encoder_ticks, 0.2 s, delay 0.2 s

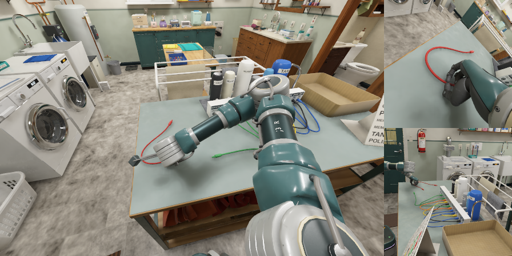R joints 98 54 -120 130 -140 76 -74, 465 -161 857, 0 0 -100, 96 -29 0, 0, tips 18 37 107, 21 53 109, 6 45 63, -10 43 56, -22 41 51. Torso joints 648. Base. Head -36 43. Camera 120 -52 1375, 59 -43 -68, -59 -81 0
3165,2661,687,3532,452,2916,1204,0,18,37,107,21,53,109,6,45,63,-10,43,56,-22,41,51,648,0,0,2048,1639,2536

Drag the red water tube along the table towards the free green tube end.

3164,2660,686,3529,453,2914,1202,2,17,29,107,19,61,107,6,44,70,-10,42,59,-21,40,56,648,0,0,2048,1640,2536
